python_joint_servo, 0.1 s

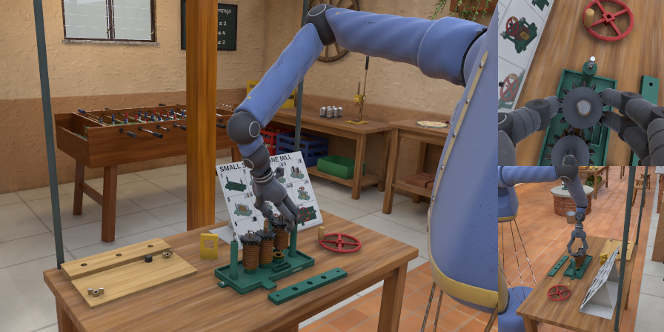R joints 105 40 -139 114 -78 -5 1, 581 -443 151, -18 -45 -88, -94 35 1, 49, tips 0 -36 176, 15 34 178, -15 38 178. Torso joints 856. Base. Camera 220 802 685, 34 -90 -27, -93 -36 3
arm.servo_j([1.830, 0.690, -2.430, 1.998, -1.367, -0.079, 0.013])
arm.gripper.move(0.049)
arm.move_thumb(0.000, -0.036, 0.176)
arm.move_index(0.015, 0.034, 0.178)
arm.move_middle(-0.015, 0.038, 0.178)
torso.move(0.856)
base.move(0.000, 0.000, 0.000)

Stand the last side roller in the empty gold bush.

arm.servo_j([1.838, 0.721, -2.421, 2.005, -1.343, -0.082, -0.023])
arm.gripper.move(0.034)
arm.move_thumb(0.000, -0.005, 0.165)
arm.move_index(0.015, 0.013, 0.172)
arm.move_middle(-0.015, 0.010, 0.169)
